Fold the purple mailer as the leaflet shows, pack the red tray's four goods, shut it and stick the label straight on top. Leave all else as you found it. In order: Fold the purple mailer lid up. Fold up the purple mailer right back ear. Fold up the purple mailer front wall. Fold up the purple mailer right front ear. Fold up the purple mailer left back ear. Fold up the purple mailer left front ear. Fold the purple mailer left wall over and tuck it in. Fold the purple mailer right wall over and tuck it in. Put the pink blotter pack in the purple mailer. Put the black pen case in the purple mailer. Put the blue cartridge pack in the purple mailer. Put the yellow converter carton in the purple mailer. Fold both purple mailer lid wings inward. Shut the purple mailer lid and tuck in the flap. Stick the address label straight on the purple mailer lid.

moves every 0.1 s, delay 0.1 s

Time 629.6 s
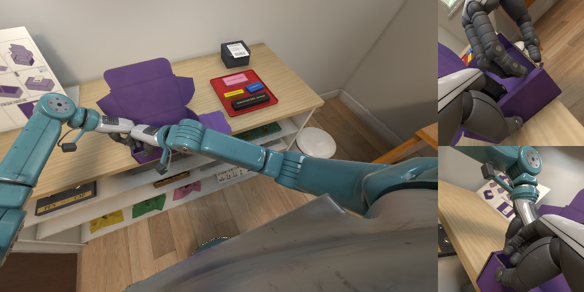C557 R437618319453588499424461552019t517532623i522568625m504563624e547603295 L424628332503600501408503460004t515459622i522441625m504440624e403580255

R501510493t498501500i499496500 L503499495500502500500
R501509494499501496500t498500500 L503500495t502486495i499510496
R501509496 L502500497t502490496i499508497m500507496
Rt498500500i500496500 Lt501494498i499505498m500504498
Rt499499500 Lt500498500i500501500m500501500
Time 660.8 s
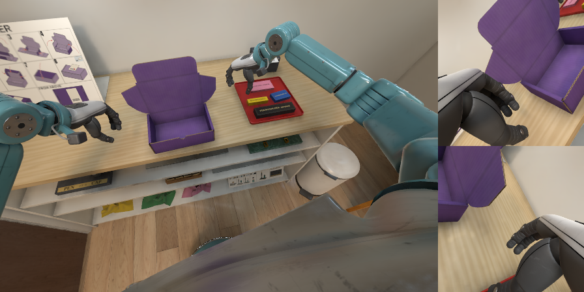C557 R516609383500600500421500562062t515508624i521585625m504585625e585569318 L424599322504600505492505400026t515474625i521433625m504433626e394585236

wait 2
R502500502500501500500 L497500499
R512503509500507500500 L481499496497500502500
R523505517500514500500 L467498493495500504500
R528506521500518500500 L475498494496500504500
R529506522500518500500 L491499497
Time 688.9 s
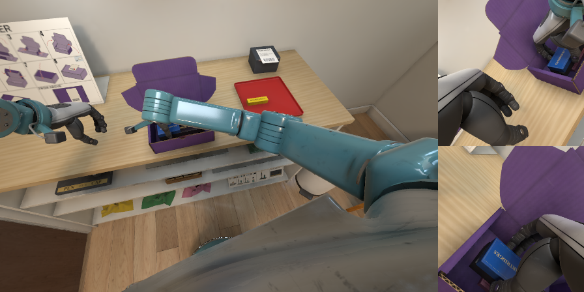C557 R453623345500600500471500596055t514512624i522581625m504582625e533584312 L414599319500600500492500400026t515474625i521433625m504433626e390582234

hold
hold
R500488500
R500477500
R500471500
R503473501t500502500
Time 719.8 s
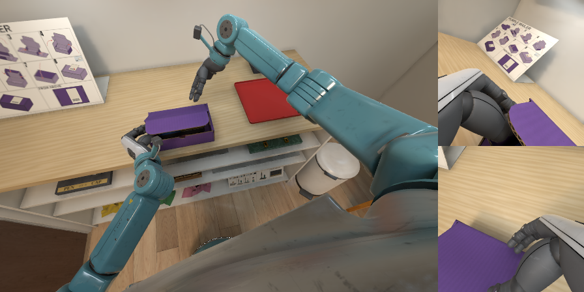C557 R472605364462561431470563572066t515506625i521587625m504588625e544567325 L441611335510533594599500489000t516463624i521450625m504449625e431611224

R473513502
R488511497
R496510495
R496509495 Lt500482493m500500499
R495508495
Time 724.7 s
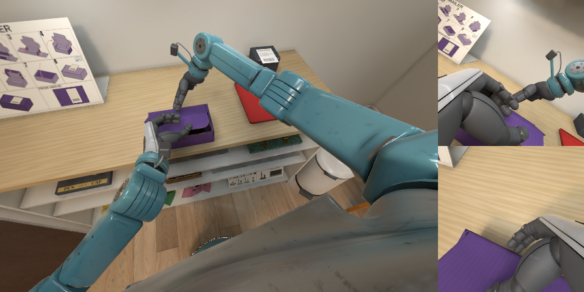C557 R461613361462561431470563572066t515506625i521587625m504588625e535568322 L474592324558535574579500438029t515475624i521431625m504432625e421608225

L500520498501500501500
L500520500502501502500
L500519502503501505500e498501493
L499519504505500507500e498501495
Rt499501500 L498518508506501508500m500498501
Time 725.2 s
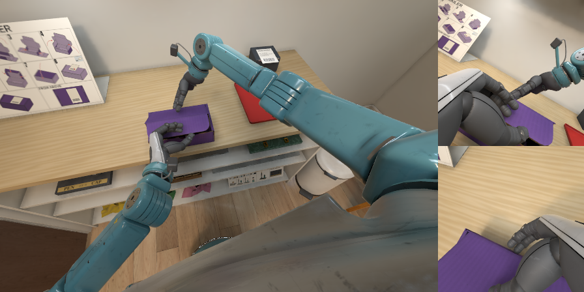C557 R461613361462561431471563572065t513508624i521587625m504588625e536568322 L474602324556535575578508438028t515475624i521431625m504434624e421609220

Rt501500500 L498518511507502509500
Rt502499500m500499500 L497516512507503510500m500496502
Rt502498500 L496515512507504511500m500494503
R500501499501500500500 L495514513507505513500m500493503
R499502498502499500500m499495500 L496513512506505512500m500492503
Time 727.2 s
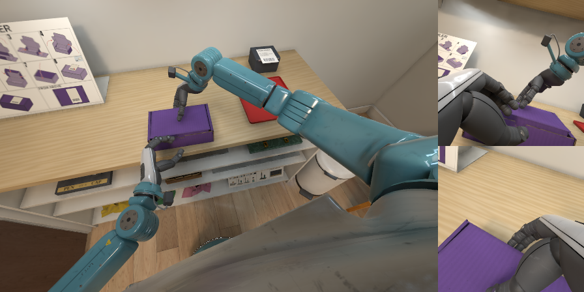C557 R461618359464582455466534588067t516505625i521587625m504587625e548578320 L464610318553537576566538435029t515475624i521431625m504431626e411606208

R501505498502500500500t499506500i500495500m500497500 L485490492
R501498500498500500500 L474484491
R502489501495500499500t499505500m500496500 L462477490
R507474504i500499500m500501500 L458473490e462470487
R513464506t500497500i500504500m500503500 L459472491e463466488
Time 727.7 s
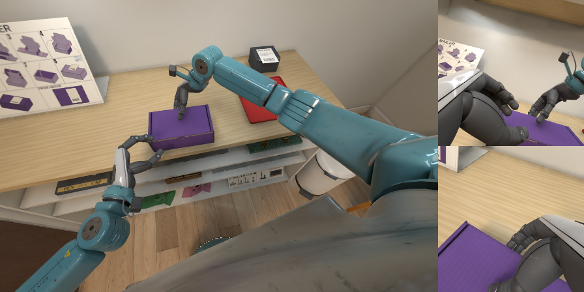C557 R462614359465581452466537587059t515510625i521583625m504584625e549576321 L449601312554537576566538435029t515475624i521431625m504431626e397596202

R517460507 L459472491e466464486
R515464506 L463475492
R508478503 L478485495
hold
L500500500
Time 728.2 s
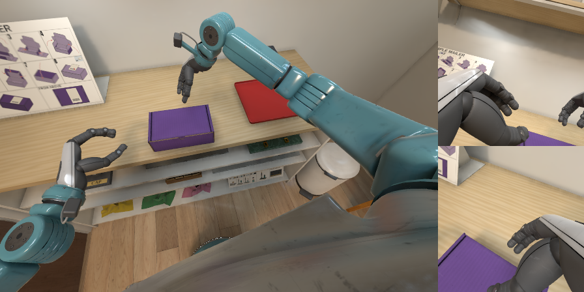C557 R468600362465581453466537587065t515507625i521587625m504587625e553570324 L434590309554537576566538435029t515475624i521431625m504431626e385583197

R500500500
L500500500
hold
R500501501500500501500
R500502503501500503500
R501505507503500506500
R503507513505499510500
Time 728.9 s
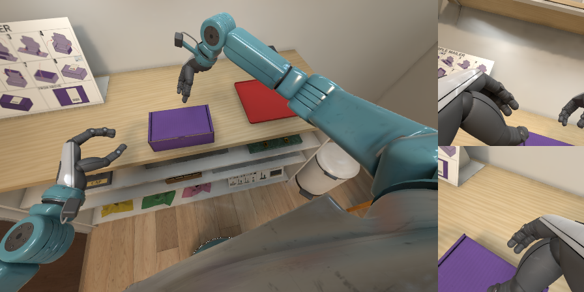C557 R468600363463580453465535587066t515507625i521587625m504587625e554572323 L434590309553537576566538435029t515475624i521431625m504431626e385583197

R507510519508500514500
R513512525512501516500e519524485
R522513531517503517500e522528480
R534514537521507516500e526529477
R547515541525511514500e529527474
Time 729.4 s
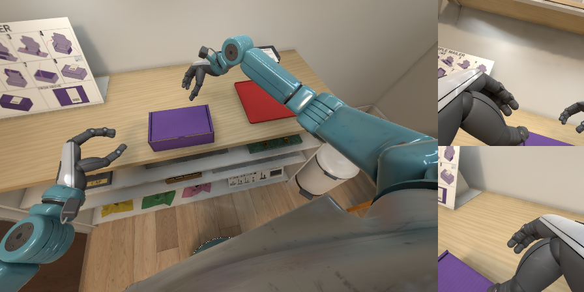C557 R474605376441575471462505592066t515507625i521587625m504587625e565584316 L434590309553537576566538435029t515475624i521431625m504431626e385583197

R562516542529514509500e531526470
R576514541532517504500e532523468
R588511537533520499500e533519467
R597507530533522494500e532515466
R601502521531522489500e531511466
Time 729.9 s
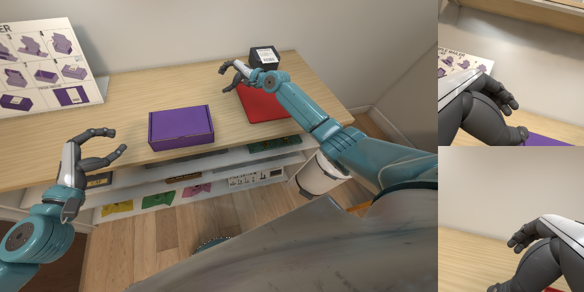C557 R512612400434569531489451586066t515507625i521587625m504587625e582594299 L434591309554537576566538435029t515475624i521431625m504431626e385583196

R600497512529522485500
R594493505526521483500
R583489499523519483500e519502475
R569488495519517485500e515501479
R553488493514514488500e512500484
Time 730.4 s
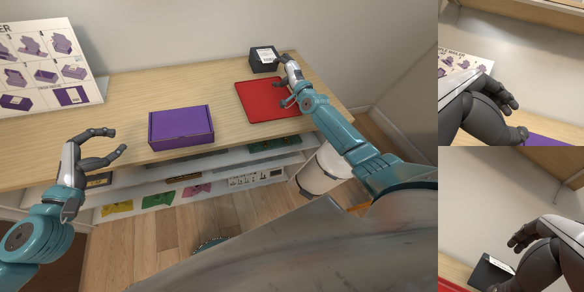C557 R563608406472553580497416555066t515507625i521587625m504587625e596596285 L434590309553537576566538435029t515475624i521431625m504431626e385583197

R535491494509509491500e507500489
R518495497505505495500e503500495
R506499499e500501499
hold
hold
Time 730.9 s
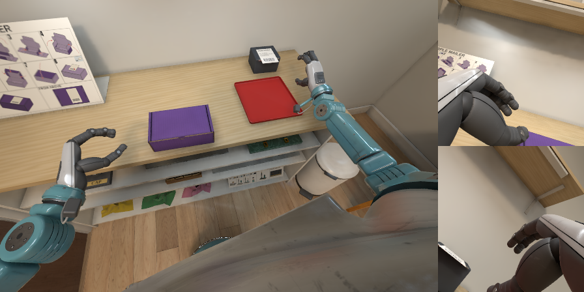C557 R577605405488545588494411545066t515507625i521587625m504587625e598595282 L434591309553537576566538435029t515475624i521431625m504431626e385583197

B502501500
B512504503
B527508506
B538511509
B539512509
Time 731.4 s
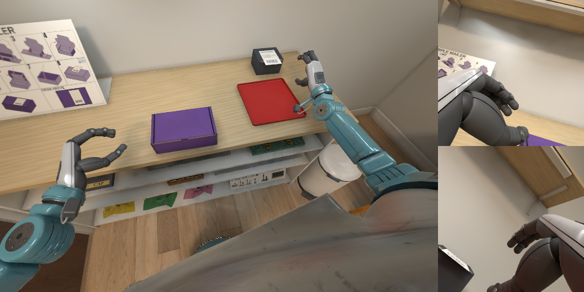C557 R576604405487545588494411545066t515507625i521587625m504587625e596596285 L434590309553537576566538435029t515475624i521431625m504431626e383583198

B530509507
B514504503
R502499499 L501499498500500500500
hold
hold
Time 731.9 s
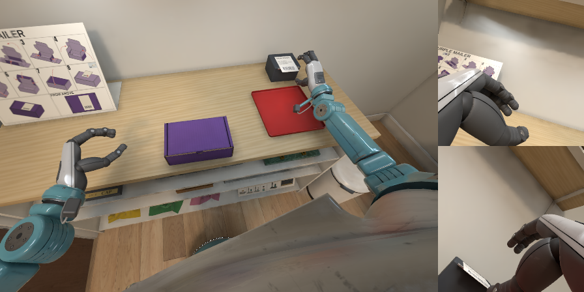C557 R576605405488545588494411545066t515507625i521587625m504587625e598595282 L434591309554537576566538435029t515475624i521431625m504431626e385583196

hold
hold
L501499500
hold
hold
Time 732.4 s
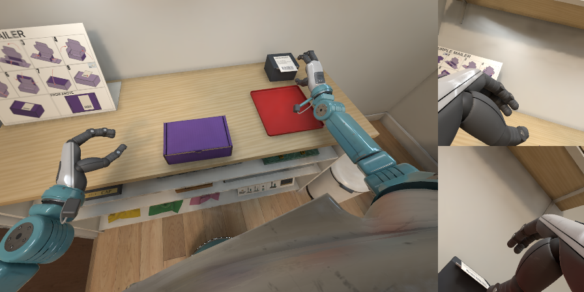C557 R576605405488545588494411545066t515507625i521587625m504587625e598595282 L434590309554537576566538435029t515475624i521431625m504431626e385583197

hold
R498509506t500502500i500497500m500498500 L500500503497496506500
R497519512t500507500i500492500m500492500 L501500506494493513500
R497523516t500512500i500488500m500488500 L501501508492493516500
R497521515t500511500i500488500m500488500 L501502507490494516500
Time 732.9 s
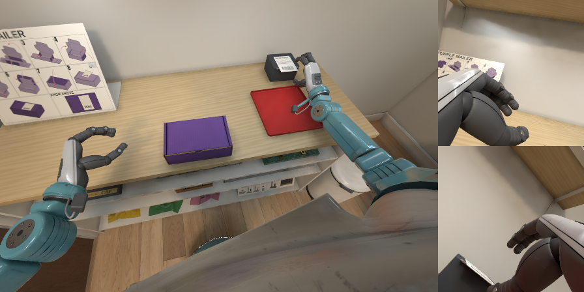C557 R576610408488545588494411545057t515510625i521582625m504583625e596594288 L434591311544547577565542437029t515475624i521431625m504431626e385583202

R497513514t500510500i500489500m500489500 L501501507489495516500
R498506515t500508500i500495500m500495500 L502501508489496516500
R498503516t500503500i500496500m500496500 L502501509488497515500
R498502516t500504500i500498500m500498500 L502501509487498514500e502496533
R498502515t500502499i500497500 L502501509486500513500
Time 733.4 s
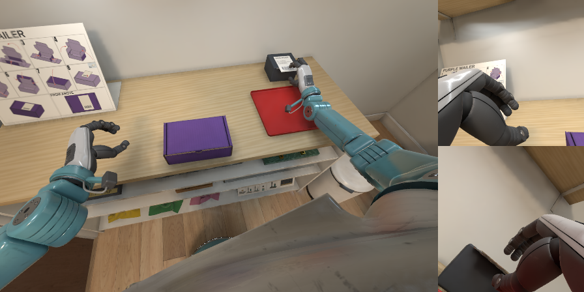C557 R574615416487545588494411545033t515523625i521570625m504570625e591590298 L434593315521571567558546432029t515475624i521431625m504431626e386584218

R498502514t500507498i500495499m500497499 L502501508486502512500
R499502509t500502500i500499500m500499500 L501501505491502508500
Rt500504500i500498500m500499500 L500500502497501503500
Rt500498501i500502501m500501501
R499499500500499500500t500501500i500498500m500498500
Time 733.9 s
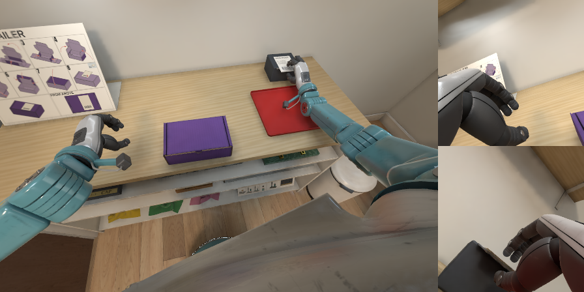C557 R574616421488545588494411545025t515527624i521567625m504568625e587588303 L434594317511583554550542424029t515475624i521431625m504431626e386581226

Rt500503500i500495500m500495500
Rt500504500
Rt500504500i500495500m500495500
Rt500503500i500495500m500495500
Rt500503500i500495500m500495500
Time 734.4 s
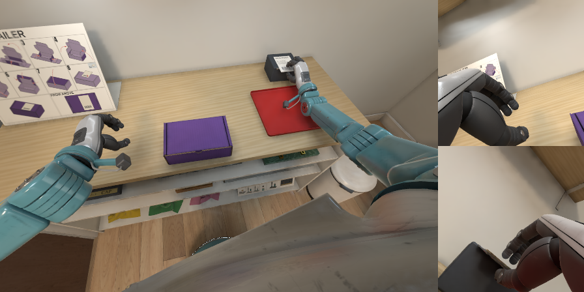C557 R573616421487545588494411545016t516531624i521561625m504563625e587588303 L434594317512583554550542424029t515475624i521431625m504431626e386581226

Rt500503500i500495500m500495500
Rt499504500i500495500m500495500
Rt499504500i500495500m500495500
Rt500504500i500494500m500495500
Rt500504500m500495500
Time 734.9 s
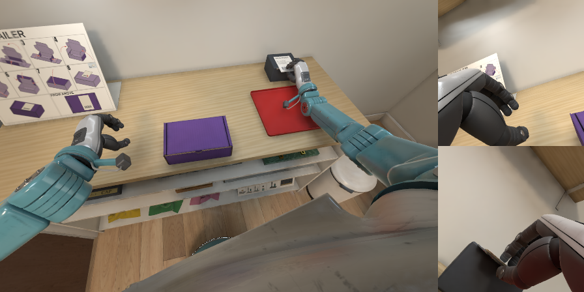C557 R573616421487545588493411545004t515536624i521554626m504555625e587588303 L434594317512583554550542424029t515475624i521431625m504431626e386581226

Rt500504500i500499499
Rt500502499i500496498m500499499
Rt501506498i500494498m500498498
Rt501509496i499491497m500497497
Rt501509497m500496498
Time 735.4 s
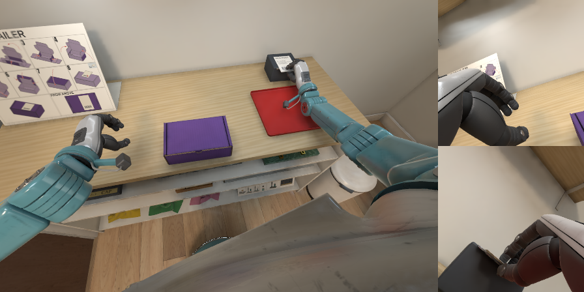C557 R573615421487545588494411545000t515538624i521552626m504553625e587588303 L434594317512583554550542425029t515475624i521431625m504431626e386581226

hold
hold
R500490499502500500500 L501501504494503504500
R501478499505500500500i500492497 L503501508488505509500
R501471499506500501500 L504501510485507511500
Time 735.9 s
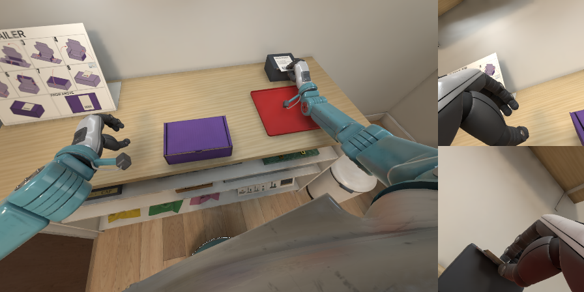C557 R573612421487543589494410543000t515539623i520551625m504552625e589588302 L434594318510587549547540421029t515475624i521431625m504431626e386580230

R501469498507500501500 L504502510485508510500
R500463492510500501500 L503502510486510509500
R497460483513500502500 L504502510487512508500
R489469470511500502500 L505501509488513507500
R479482461507500501500 L505502509488514506500e501483517
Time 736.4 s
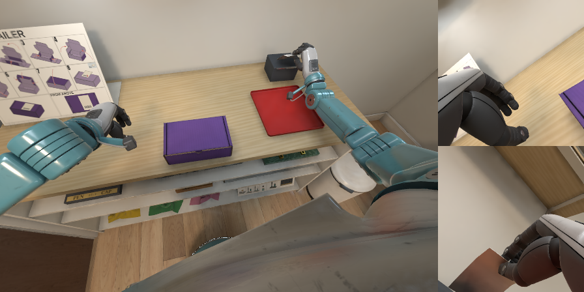C557 R573593416486527595496404527000t515540623i521550625m504552625e594592293 L436596322500597524525523406029t515475624i521431625m504431626e388573242

R474491455504500500500 L505502508488514505500
R472495453503500500500e494525457 L505502508489515505500
R470497453502499501500 L506502508491516504500
R468498454502499501500 L507502508492517503500
R467500455503499500500 L507502508493518503500
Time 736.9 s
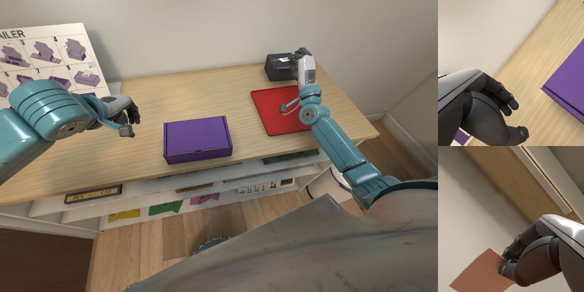C557 R559589392485522596497402522000t515540623i521550625m504552625e589605270 L439597326495600505497505400029t515475624i521431625m504431626e389566250

R465503456503499500500 L507502508493518503500
R464504457503499501500 L507503508494518502500
R464505457503499501500 L507503507495518501500
R464505457503499500500 L506502507496518501500
R464505458503499500500e488501470 L507501507496519501500
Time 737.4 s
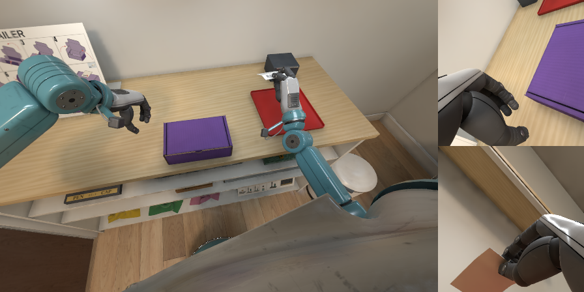C557 R541591368485517597497401517000t515540623i521550625m504552625e579610250 L443598329491600496464493407029t515475624i521431625m504431626e392562255

R463505459503499501500e493499476 L507502506497519500500
R461506461503499501500e500498486 L507502506498519499500
R458509465504499500500e500499496 L507503506499519499500
R455511469504499500500e496502504 L507502507499520499500
R453511471504499501500e491504509 L507502506500520499500
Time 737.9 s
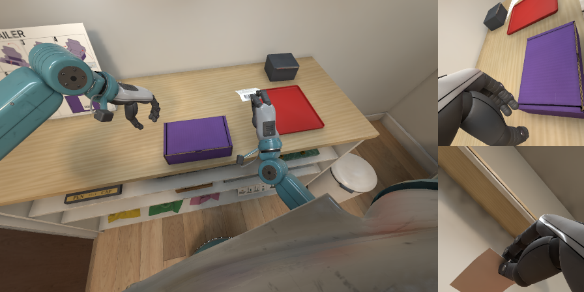C557 R520594347484511598498401511000t515540623i521550625m504552625e576611244 L446599333490599494434489426029t515475624i521431625m504431626e396561260

R453510472504499501500e489505514 L507502505501519498500
R453510471505499500500e488505519 L507502505501519498500
R454511471505499500500e482505516 L507502505501519498500
R454511471504499500500e472505507 L507502506502519497500
R456510473504499501500e468504500 L507502505503519496500
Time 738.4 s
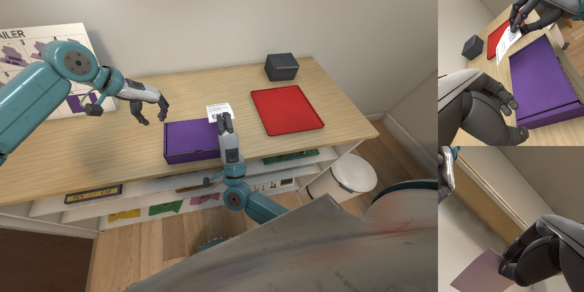C557 R495599331483503599500400503000t515540623i521550625m504552625e566613250 L450600336493600499412493454029t515475624i521431625m504431626e402561265

R472506483e478502499 L506502505504519496500
R490502494 L506502505503517497500
L505502503502511498500
hold
hold
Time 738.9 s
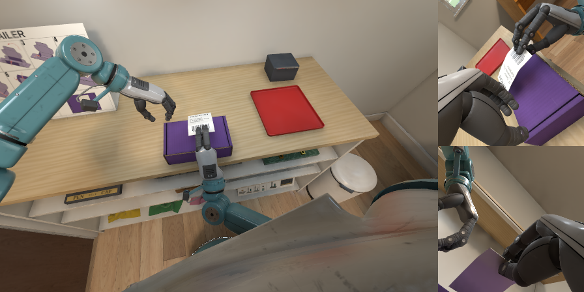C557 R486601325483500598501400500000t515540623i521550625m504552625e560614249 L453601338499600505402500479029t515475624i521431625m504431626e406562268

hold
hold
hold
R500504501500500501500 L512502504
R500508501500501502500 L524503509
R500509502499501502500 L531504512
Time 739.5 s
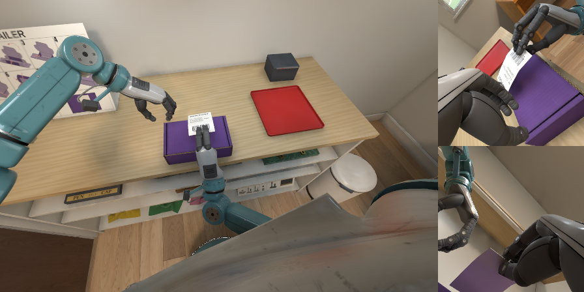C557 R486602325483500598501400500000t515540623i521550625m504552625e560614250 L457602340499600505402500479029t515475624i521431625m504431626e410562270

R500508502499501503500 L530505512
R500509501500501503500 L530505511
R500509501500500503500 L529505511
R499508501 L527507508
R500507500 L525510503e516498507
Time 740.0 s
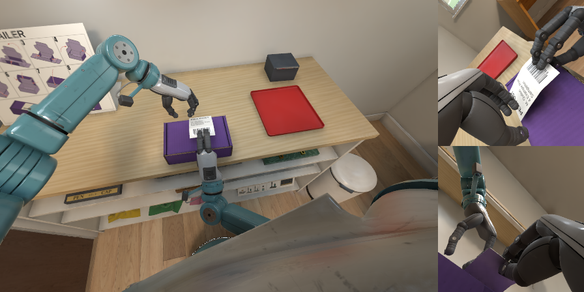C557 R486607326484500599506400501000t515540623i521550625m504552625e557614251 L472604346499600505402500479029t515475624i521431625m504431626e424561276

R500507500 L524512501e513496505
R500507500 L522512501e512495505
R499505503 L514513500e507498503
R499503505 L505514499e502500501
L500512499e499500500
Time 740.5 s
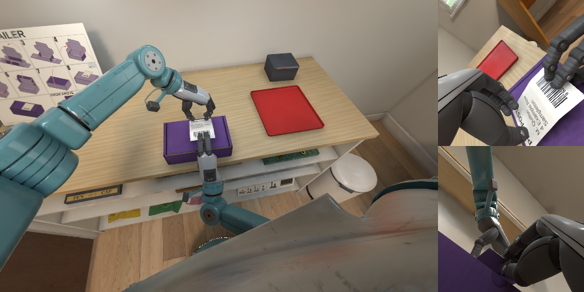C557 R486610326484500599506400501000t515540623i521550625m504552625e556614252 L482611346499600505402500479029t515475624i521431625m504431626e428559278

L499509499e499500500
L499507499
L500507499
L500507499e500499501
L500509500e501498501
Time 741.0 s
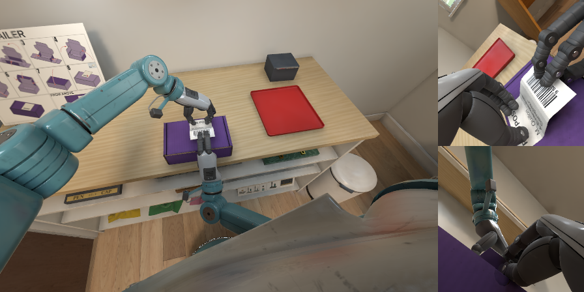C557 R486610327484500599506400501000t515540623i521550625m504552625e556614252 L482615346499600505402500479029t515476624i521432625m504431626e428559278

L499510500
hold
Li501499501
Li501498501
Rt501506498i499495498m500498499
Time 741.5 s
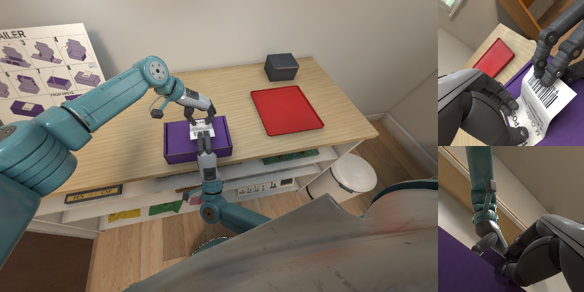C557 R486610327484500599506400501000t515540623i521550625m504552625e556614252 L483615346499600505402500479029t515475624i521433625m504431625e428559279

R500498501t500502500i500498500m500499500 Lt500499501
R500496501t500499500i500501500m500501500
R500495501t500499500i500501500m500501500
R500495501t500498500i500505501m500502500 Lt500499500i500497500
Rt500499500i500503500m500503500 L499509499
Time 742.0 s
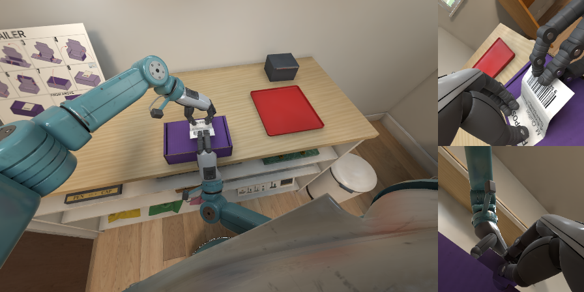C557 R486609327484500599506400501000t515536624i521549625m504553625e556614252 L482615346499600505402500478028t515475625i521432626m504431625e428558279

R500499500t500496499i501510500m500508500
Rt501492499i500516498m500509500
Rt501491499i500514499 Lt500501500
Rt501492500i500508500
Rt501494501i500501501 Li500498501
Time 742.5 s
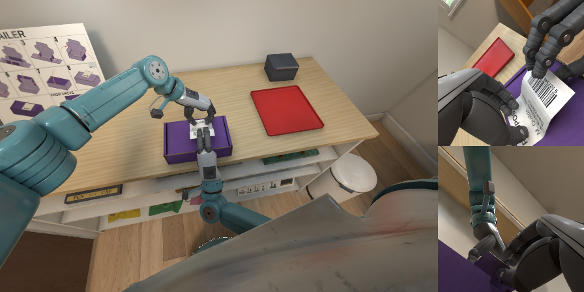C557 R486608327484500599506400501020t515528623i521564625m504562625e556614252 L482615346499600505402500479028t515474624i521431625m504431625e428558279

hold
R499501502
Rt501499501
Li500497501
Rt502500500
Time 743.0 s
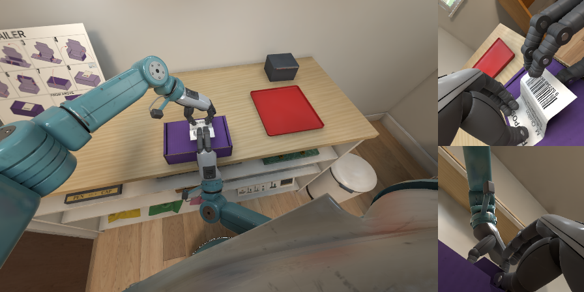C557 R485608327484500599506400501023t514525624i521563625m504563625e556614252 L482615346499600506402500479028t515475624i521432625m504431625e428559279

Rt502501500
Rt502501500
R500500498t502501500 Li500496501
R501500494t502501500
R501499491
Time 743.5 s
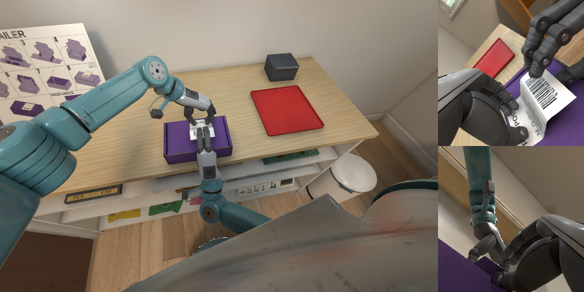C557 R486608327484500599506400501022t515526624i521563625m504563625e557614251 L482615346499600505402501479028t515475624i521432625m504431625e428559279

R501499491t502502500
R502499488t500502500
R503499485t499503500
R504499480 Li501495501
R504499477t499502500
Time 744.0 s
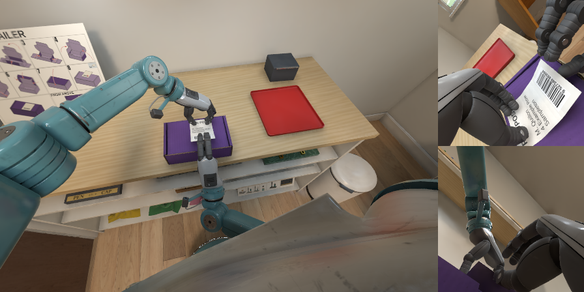C557 R487607320484500599506400501020t516529624i521563625m504563625e559614246 L482615346499600505402501479028t515475624i521432625m504431625e428559279

R503499484
R501499494
R500500500500501500500
hold
R500502502
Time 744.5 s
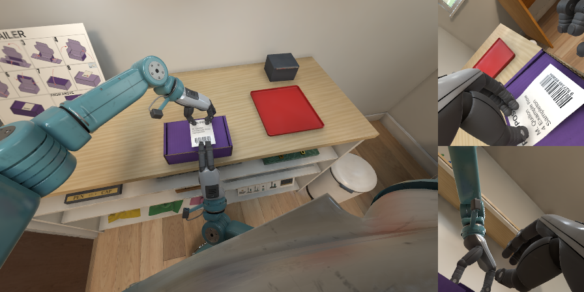C557 R488607314484500599506400501018t515530624i521563625m504563625e560613243 L482615346499600506402501479028t515475624i521432625m504431625e428559279

R501512503e500501507 Lt500501501
R502524504 L500508498
R501528507 L500508496
R499524509 L500508493i500495500
R499515507 L501508489t502502500
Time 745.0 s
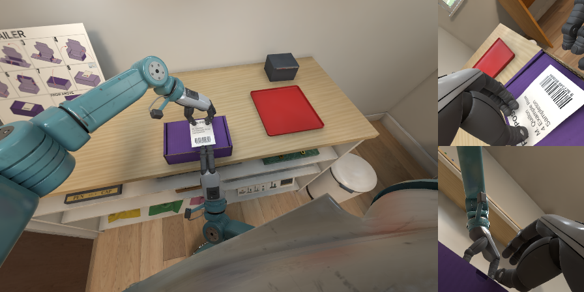C557 R488616316484499599506400500018t515530624i521563625m504563625e557614247 L482615346499600506402500478028t513474625i521431626m504431625e426559278

L502507484i500497500
Rt500495501 L503507481t505502500
Rt500493502 L503507479i501500501
Rt499492502 L503507476t504501500
R500501502t499491502 L503507473t503500500i501499500
